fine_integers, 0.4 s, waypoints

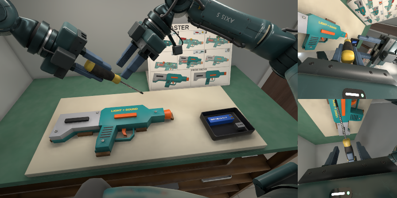R 459 -74 252, 0 70 -71, -100 -1 0, 55. L 458 -16 252, 1 -71 -70, 1 -70 71, 29. Base. Head -19 43. Camera 108 -27 460, 69 -24 -68, -33 -95 0
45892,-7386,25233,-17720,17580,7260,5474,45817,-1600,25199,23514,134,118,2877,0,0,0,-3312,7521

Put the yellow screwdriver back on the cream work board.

46041,-4850,22706,-17719,17472,7276,5474,45813,-1599,25221,23501,133,118,36,-15,11,-1,-3309,7520
